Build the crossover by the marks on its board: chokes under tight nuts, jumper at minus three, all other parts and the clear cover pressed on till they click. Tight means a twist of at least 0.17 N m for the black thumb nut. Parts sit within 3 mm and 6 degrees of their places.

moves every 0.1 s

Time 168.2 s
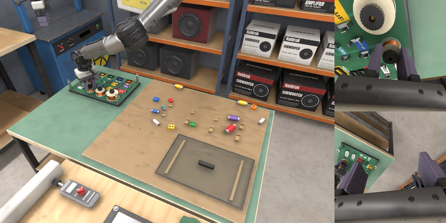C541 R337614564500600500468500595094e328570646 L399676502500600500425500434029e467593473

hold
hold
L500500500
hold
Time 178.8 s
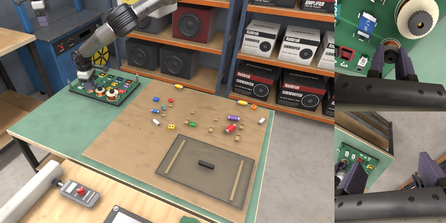C541 R337614564500600500468500595094e328569646 L399676502500600500481500402023e459581475

L500500500500524500500
L500500500500507500500
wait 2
L500500500500500500510
L500500500500500500506
hold
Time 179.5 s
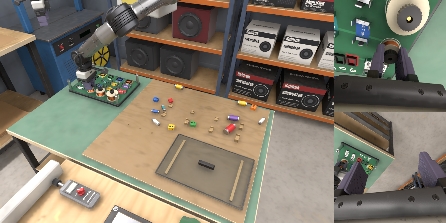C541 R337614564500600500468500595094e328569646 L399676502500600500469500405023e458580475

hold
hold
hold
L500500500500488500500
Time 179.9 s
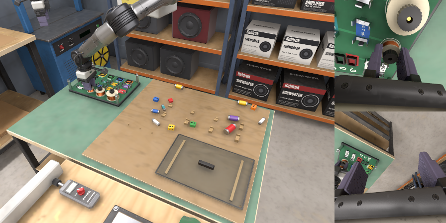C541 R337614564500600500468500595094e328569646 L399676502500600500469500405029e458580475

L500500500500467500500e500500500
L500500500500451500500
L500500500500445500500e502501499
L500500500500444500500
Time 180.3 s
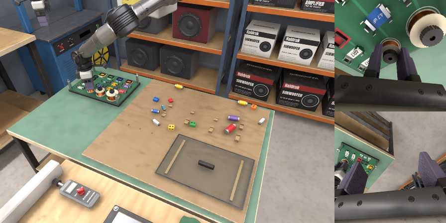C541 R337614564500600500468500595094e328569646 L399676502500600500537500407029e459581475

L500500500500444500500e502501499
L500500500500444500500
L500500500500444500500e502501499
L500500500500444500500
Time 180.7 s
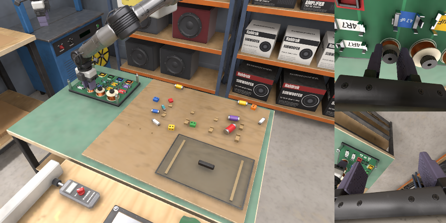C541 R337614564500600500468500595094e328570646 L399676502500600500588500452029e460582475

L500500500500444500500e502501499
L500500500500444500500
L500500500500444500500
L500500500500444500500e502502499
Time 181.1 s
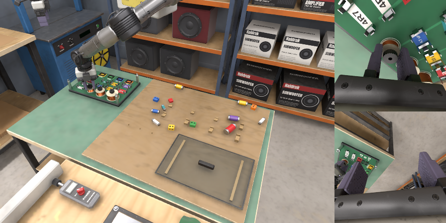C541 R337614564500600500468500595094e328570646 L399676502500600500592500538029e461584474

L500500500500444500500
L500500500500444500500
L500500500500444500500e503504499
L501500500500456500471
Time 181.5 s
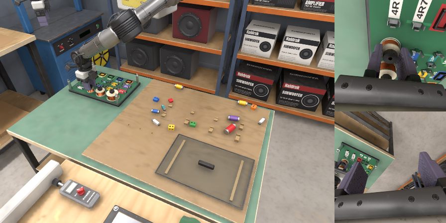C541 R337614564500600500468500595094e328570646 L399676502500600500538500592029e462585474

L500499500500477500500
hold
hold
hold
hold
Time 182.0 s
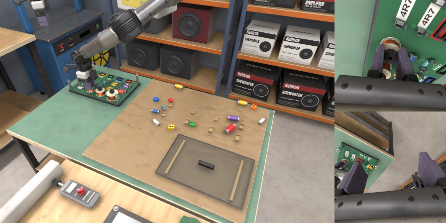C541 R337614564500600500468500595094e328570646 L399676502500600500527500596023e462585474

L499500500500512500500
L499500500500533500500e498497501
L499500500500550500500
L500500500500555500500e495495502
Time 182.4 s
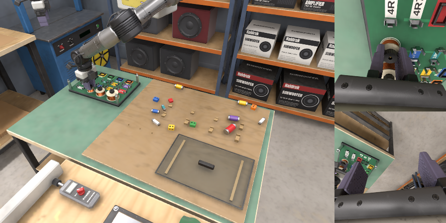C541 R337614564500600500468500595094e328569646 L399676502500600500554500584023e461584474

L500500500500556500500
L500500501500556500500
L500500501500557500500e497496501
L500500501500557500500
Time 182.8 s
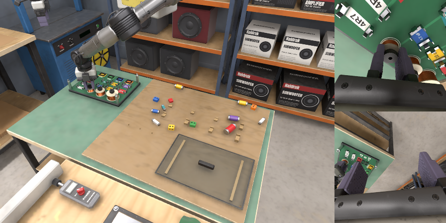C541 R337614564500600500468500595094e328570646 L399676502500600500599500510023e460583474

L500500501500556500500
L500500501500556500500e498496501
L500500501500556500500
L501500501500557500500e496496502
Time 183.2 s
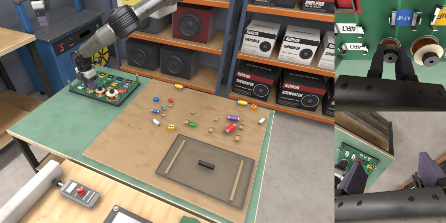C541 R337614564500600500468500595094e328570646 L399676502500600500583500444023e459582475

L501500501500557500500
L501500501500557500500
L501500500500557500500e498498501
L500500500500558500500
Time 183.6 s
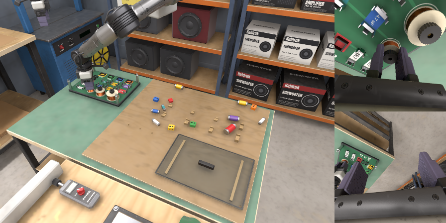C541 R337614564500600500468500595094e328569646 L399676502500600500509500400024e459581475

L499500500500545500500
L500500500500524500500
L500500500500508500500
hold
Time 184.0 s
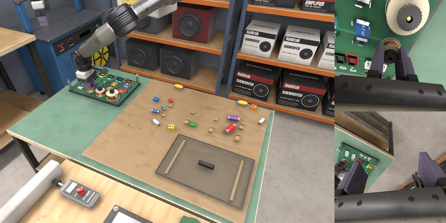C541 R337614564500600500468500595094e328569646 L399676502500600500469500405023e459581475

hold
L500500500500501500510
L500500500500500500506
hold
hold
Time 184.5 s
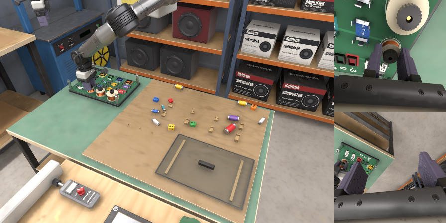C541 R337614564500600500468500595094e328569646 L399676502500600500468500405033e459581475

hold
hold
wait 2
L500500500500480500500e500498500
L500500500500459500500
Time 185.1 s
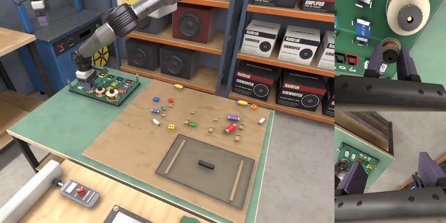C541 R337614564500600500468500595094e328569646 L399676502500600500477500403029e459580475

L500500500500448500500e500501500
L500500500500447500500
L500500500500447500500e500501500
L500500500500447500500
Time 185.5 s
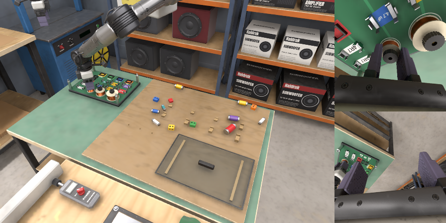C541 R337614564500600500468500595094e328569646 L399676502500600500541500409029e459581475

L500500500500447500500
L500500500500451500471e502501499
L500500500500468500500
L500499500500487500500
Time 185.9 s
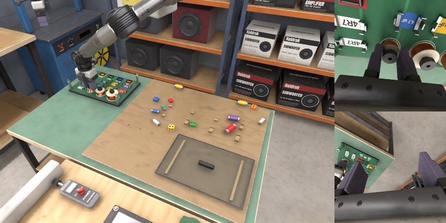C541 R337614564500600500468500595094e328569646 L399676502500600500592500460029e459582475

hold
hold
hold
L500500500500504500500
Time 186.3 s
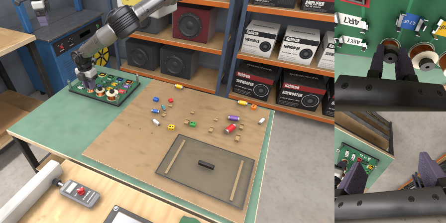C541 R337614564500600500468500595094e328569646 L399676502500600500592500462023e460582475

L500500500500521500500
L500500500500541500500
L500500500500552500500e498497501
L500500500500553500500
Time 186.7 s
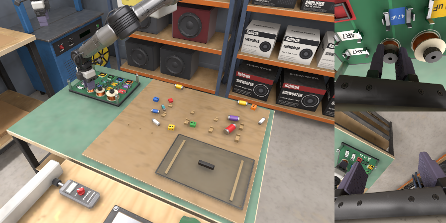C541 R337614564500600500468500595094e328569646 L399676502500600500573500431024e459582475

L500500500500554500500e498497501
L500500500500554500500
L500500500500555500500e498496501
L501500500500551500500
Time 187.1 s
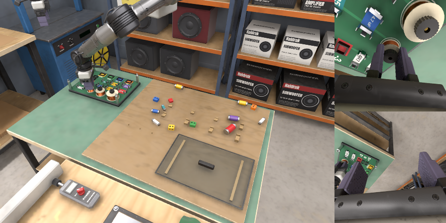C541 R337614564500600500468500595094e328569646 L399676502500600500497500400024e459581475

L500500500500533500500
hold
L500500500500503500500
hold
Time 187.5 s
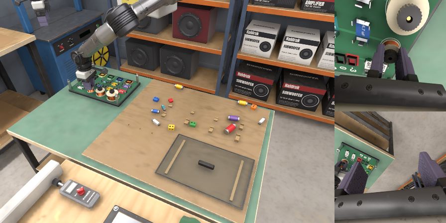C541 R337614564500600500468500595094e328569646 L399676502500600500469500405023e458580475

L500500500500501500510
L500500500500501500506
hold
hold
hold
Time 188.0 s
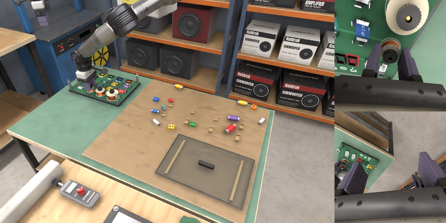C541 R337614564500600500468500595094e328569646 L399676502500600500468500405032e458580475

hold
hold
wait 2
L500490500
L502481500500498500500
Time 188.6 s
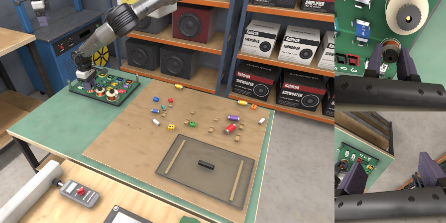C541 R337614564500600500468500595094e328569646 L399675502500600500468500405029e459580475

L508477498500491500500e508480492
L516482497500482500507e512481490
L523487496500472500500e516484488
L526492495500465500500
